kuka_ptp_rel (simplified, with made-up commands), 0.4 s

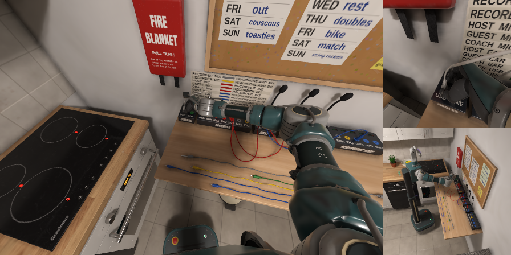R joints 73 35 -97 82 28 -32 113, 697 -42 986, 23 56 -79, 95 -30 6, 13, tips 17 27 124, 15 66 125, 7 45 63, -11 44 55, -22 42 50. Torso joints 822. Base. Head -7 52. Camera 130 -13 1536, 61 -7 -79, -12 -99 0

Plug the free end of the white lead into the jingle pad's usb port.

PTP_REL {A1 1.14, A2 -0.36, A3 -0.30, A4 -0.42, A5 4.49, A6 -0.69, A7 -0.52}
GRIP(10.2)
SET_thumb({thumb_x -0.7, thumb_y 2.4, thumb_z -0.1})
SET_index({index_x -0.2, index_y -1.4, index_z 0.4})
SET_middle({middle_x 0.1, middle_y -1.7, middle_z 9.1})
SET_ring({ring_x -0.2, ring_y -1.9, ring_z 6.2})
SET_little({little_x 1.0, little_y -3.3, little_z 6.7})
